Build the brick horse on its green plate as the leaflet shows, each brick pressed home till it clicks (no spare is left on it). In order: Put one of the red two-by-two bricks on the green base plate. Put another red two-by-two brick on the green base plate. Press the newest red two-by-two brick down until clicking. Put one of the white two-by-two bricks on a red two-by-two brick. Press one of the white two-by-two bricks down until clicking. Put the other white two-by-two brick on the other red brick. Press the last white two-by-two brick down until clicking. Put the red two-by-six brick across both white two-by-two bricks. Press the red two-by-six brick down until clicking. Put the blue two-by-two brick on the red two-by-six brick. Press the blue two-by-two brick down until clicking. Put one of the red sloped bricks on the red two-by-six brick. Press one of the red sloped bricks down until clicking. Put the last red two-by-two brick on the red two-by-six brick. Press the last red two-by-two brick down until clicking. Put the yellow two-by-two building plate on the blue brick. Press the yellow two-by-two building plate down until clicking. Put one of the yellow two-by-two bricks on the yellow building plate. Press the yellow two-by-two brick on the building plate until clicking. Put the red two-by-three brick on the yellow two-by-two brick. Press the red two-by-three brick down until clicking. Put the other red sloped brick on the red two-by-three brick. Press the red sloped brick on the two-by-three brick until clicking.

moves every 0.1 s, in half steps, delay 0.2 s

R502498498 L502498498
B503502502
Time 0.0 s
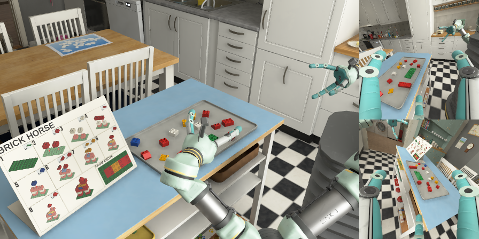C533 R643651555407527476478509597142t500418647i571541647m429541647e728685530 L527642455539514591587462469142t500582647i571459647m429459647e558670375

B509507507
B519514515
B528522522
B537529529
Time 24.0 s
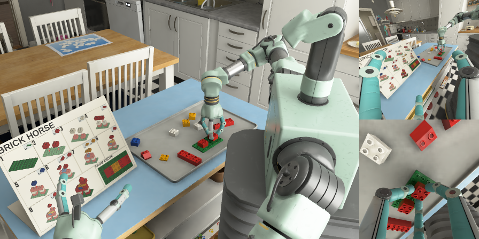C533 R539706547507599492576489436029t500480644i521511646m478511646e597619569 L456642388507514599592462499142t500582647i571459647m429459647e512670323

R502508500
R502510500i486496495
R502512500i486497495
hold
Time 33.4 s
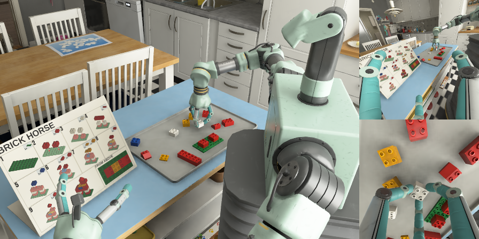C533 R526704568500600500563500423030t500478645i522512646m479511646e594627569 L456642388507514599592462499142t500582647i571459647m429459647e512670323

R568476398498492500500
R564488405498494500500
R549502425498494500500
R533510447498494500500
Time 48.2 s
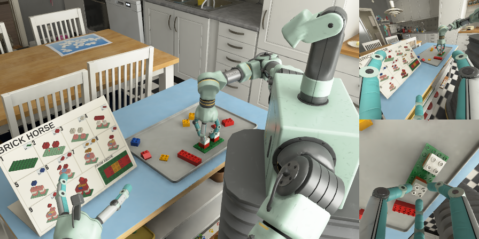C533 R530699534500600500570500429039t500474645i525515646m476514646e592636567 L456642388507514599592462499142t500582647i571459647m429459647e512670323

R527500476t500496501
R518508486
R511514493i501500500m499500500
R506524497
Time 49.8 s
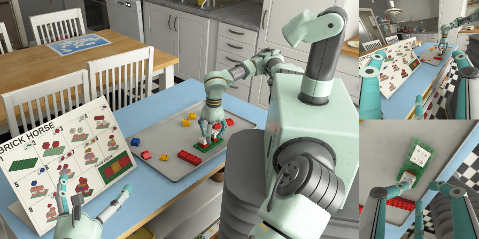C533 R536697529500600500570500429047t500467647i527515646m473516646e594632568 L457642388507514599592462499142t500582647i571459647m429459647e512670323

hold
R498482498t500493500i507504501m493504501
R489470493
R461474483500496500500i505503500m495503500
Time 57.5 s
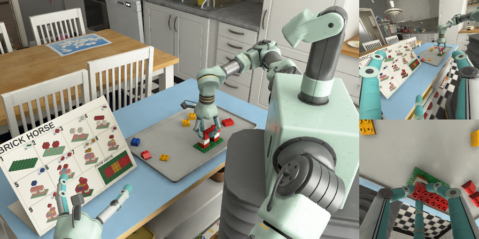C533 R530697534500600500571500570030t500481646i521513646m479513646e590624569 L457642388507514599592462499142t500582647i571459647m429459647e512670323

R500504500
R502504498
Rt500505498m516495493
R504504499
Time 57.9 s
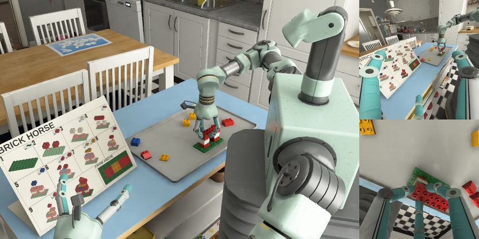C533 R529697534500600500571500570029t500481646i521513646m479513646e589624569 L457642388507514599592462499142t500582647i571459647m429459647e512670323

hold
R504504501
R502506502
R502510500
R502512500
R502514500
hold
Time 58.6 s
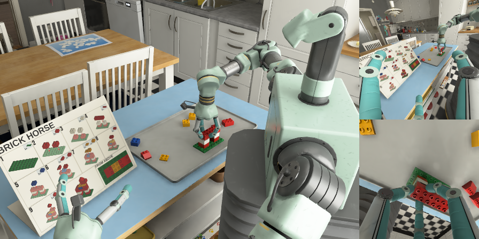C533 R529697534500600500571500570029t500481646i521513646m479513646e589624569 L456642388507514599592462499142t500582647i571459647m429459647e512670323

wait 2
R504502499
R504494499498498500500
R504492499
R502492500
R502494500
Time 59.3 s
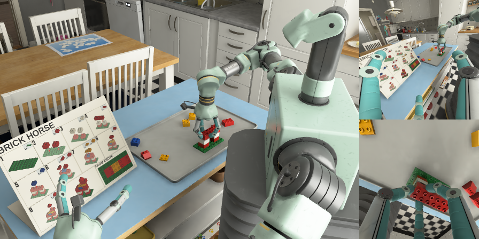C533 R529697534500600500571500570029t500481646i521512646m479513645e589624569 L456642388507514599592462499142t500582647i571459647m429459647e512670323

R502496498t500504499i484496494m517496494
R502500498
R502502498i484496493
R500504500t500504498
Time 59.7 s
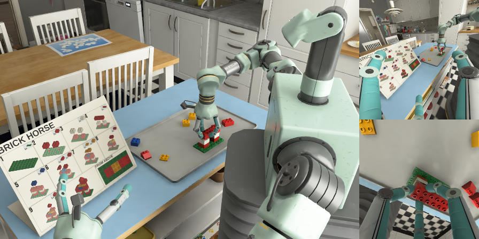C533 R529697534500600499571501571030t500480646i521513646m479513646e590624569 L456642388507514599592462499142t500582647i571459647m429459647e512670323

R498504500
R498504500
R500504498i484496494
hold
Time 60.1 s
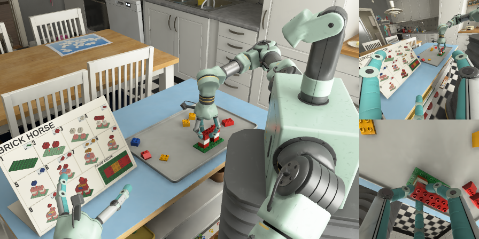C533 R529697534500600499571501571030t500480646i521513646m479513646e590624569 L456642388507514599592462499142t500582647i571459647m429459647e512670323

R501504496
hold
R503504496
R506504497
R506504499t500503499
hold
R506504501
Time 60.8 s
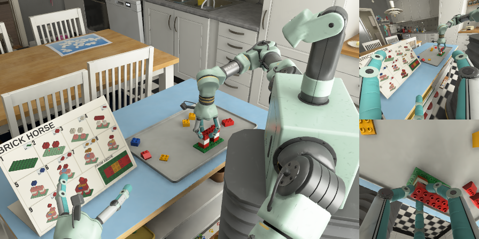C533 R529697534500600500571501571030t500481645i521513646m479513646e589624569 L456642388507514599592462499142t500582647i571459647m429459647e512670323

hold
R504504503
R502504504
hold
R502508500
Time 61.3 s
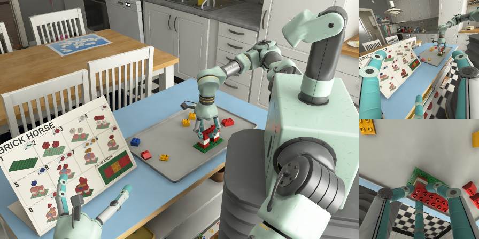C533 R529697534499600499571501571030t500480646i521512646m479513646e590624569 L456642388507514599592462499142t500582647i571459647m429459647e512670323

R502510500
R502514498
hold
R502514500
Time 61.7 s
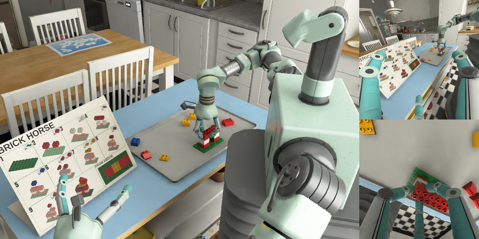C533 R529697534499600499571501571030t500480646i521512646m479513646e590624569 L457642388507514599592462499142t500582647i571459647m429459647e512670323

hold
Ri484497494
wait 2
R502504500
R502496500
R502494500
R502492500
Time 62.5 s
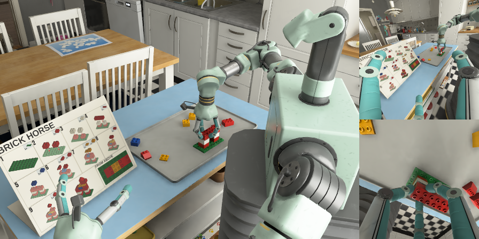C533 R529698534500600500571500571029t500480646i521512645m479513645e589625569 L456642388507514599592462499142t500582647i571459647m429459647e512670323

hold
hold
R500498498
R500500498
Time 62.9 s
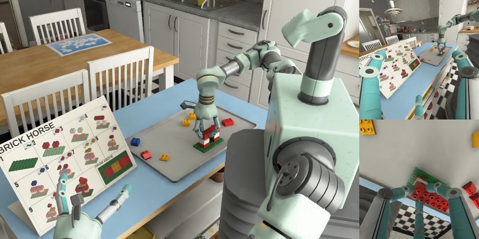C533 R529697534500600499571501571030t500480646i521513645m479513646e589624569 L456642388507514599592462499142t500582647i571459647m429459647e512670323

R500504500
hold
R502502500
hold
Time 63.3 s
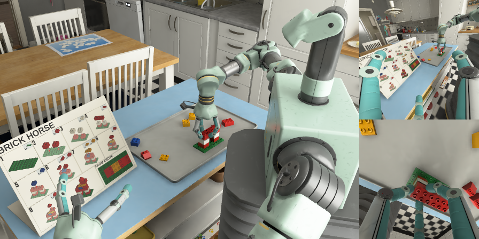C533 R529697534500600499571501571030t500480646i521513645m479513646e589624569 L456642388507514599592462499142t500582647i571459647m429459647e512670323

hold
hold
R504504499
R502508500
R502512500
R502514500
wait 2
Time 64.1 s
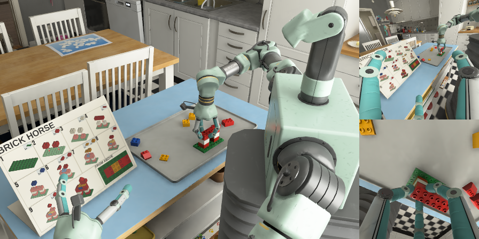C533 R529698534500600499571501571030t500480646i521512645m479513646e589625569 L456642388507514599592462499142t500582647i571459647m429459647e512670323

hold
R504504499500500500500t500503499i489497497m512497496
R504498499t500501500i496499499m504499499
R504492499t500499500i500501500m500501500
R504484499500500500500t500498500i501502500m498501500
